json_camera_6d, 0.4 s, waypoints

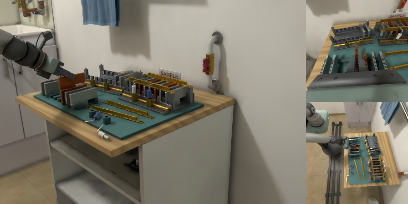R -296 -94 1177, 60 32 73, 71 23 -67, 9. Base. Camera 400, -2 -94 -34
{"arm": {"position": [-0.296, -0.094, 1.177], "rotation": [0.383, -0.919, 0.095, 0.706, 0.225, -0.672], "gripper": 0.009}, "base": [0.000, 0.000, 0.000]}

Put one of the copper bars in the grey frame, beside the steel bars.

{"arm": {"position": [-0.187, -0.154, 1.259], "rotation": [0.343, -0.926, 0.159, 0.784, 0.189, -0.591], "gripper": 0.000}, "base": [0.000, 0.000, 0.000]}
